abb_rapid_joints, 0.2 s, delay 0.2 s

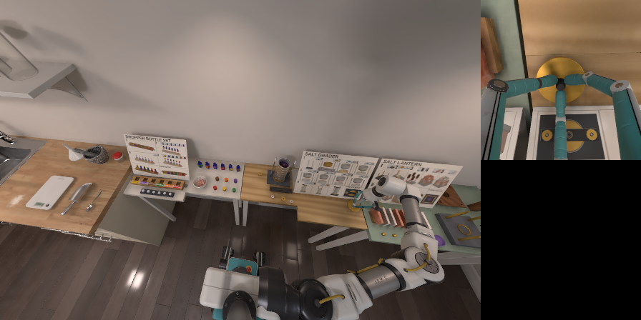R joints 89 73 -98 54 -85 80 101, 520 -650 886, 0 -1 -100, 50 87 0, 13, tips 0 -12 200, 10 6 200, -12 7 200. Torso joints 362. Base. Camera 74 -1 1876, 56 10 -82, 16 -99 -1
MoveAbsJ [88.5,72.7,-97.7,54.2,-85.0,80.2,101.0], vmax, fine, tool0;
g_MoveTo 12.6;
Set_thumb [0.0,-12.0,200.1];
Set_index [10.5,6.0,199.7];
Set_middle [-12.3,6.7,199.5];
Set_torso [362.1];
Set_base [0.0,0.0,0.0];

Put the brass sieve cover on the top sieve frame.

MoveAbsJ [90.9,73.3,-97.0,56.5,-86.5,82.8,102.9], vmax, fine, tool0;
g_MoveTo 0.0;
Set_thumb [0.0,-5.4,197.3];
Set_index [1.8,0.9,196.2];
Set_middle [-3.6,1.5,196.1];
Set_base [0.0,0.1,0.0];
